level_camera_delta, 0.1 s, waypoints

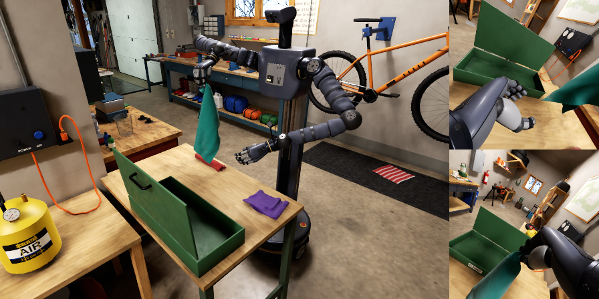R -111 334 1326, -9 92 -37, -62 -34 -70, 0, tips 13 42 124, 22 48 125, 2 49 126, -13 47 122, -27 49 110. L 67 653 1211, -70 42 58, 61 -7 79, 52, tips 15 -13 124, 21 -81 125, 4 -81 125, -12 -81 122, -27 -83 110. Base. Camera 926, -1 46 89, 100 2 0

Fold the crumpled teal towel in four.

R505481499500506500500t506531484i496482492m503490495r500500500 L488494502506498512499t500501500i500500500m500500500r500499500l500499500
